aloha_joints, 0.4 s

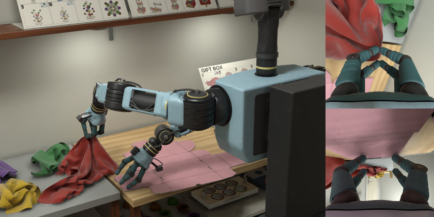R joints 67 -21 -104 46 -93 25 79, 452 302 29, 17 70 -69, -97 24 1, 53, tips 17 -36 131, 19 33 130, -19 39 131, -19 -39 131. L joints 93 32 -112 52 -94 52 40, 711 318 127, 47 12 -88, 85 20 48, 0, tips 17 6 129, 19 -8 130, -19 -5 128, -19 5 129. Torso joints 739. Base. Camera -972 952 827, 82 -47 -32, -51 -86 -3
[1.624, 0.552, -1.960, 0.909, -1.638, 0.907, 0.697, 0.00, 0.017, 0.006, 0.129, 0.019, -0.008, 0.130, -0.019, -0.005, 0.128, -0.019, 0.005, 0.129, 1.170, -0.362, -1.824, 0.795, -1.622, 0.438, 1.375, 0.48, 0.017, -0.036, 0.131, 0.019, 0.033, 0.130, -0.019, 0.039, 0.131, -0.019, -0.039, 0.131, 0.739, 0.000, 0.000, 0.000]

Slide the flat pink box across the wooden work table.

[1.660, 0.653, -1.931, 0.970, -1.564, 1.000, 0.581, 0.00, 0.019, -0.015, 0.115, 0.019, 0.029, 0.103, -0.019, 0.027, 0.104, -0.019, -0.027, 0.105, 1.267, -0.315, -1.834, 0.932, -1.679, 0.465, 1.526, 0.61, 0.018, -0.043, 0.131, 0.019, 0.042, 0.131, -0.019, 0.042, 0.131, -0.019, -0.042, 0.131, 0.739, 0.000, 0.000, 0.000]
